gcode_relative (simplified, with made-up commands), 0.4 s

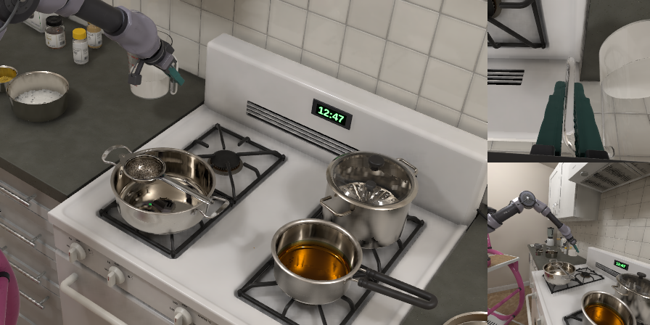R 817 440 164, 45 41 -79, -65 76 3, 10. Camera 621 -1203 1203, 18 77 -62, 98 -17 7

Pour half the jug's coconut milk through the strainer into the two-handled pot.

G91 G1 X-38.9 Y-71.7 Z27.9 A-0.9 B-0.8 C-14.3 S0.0
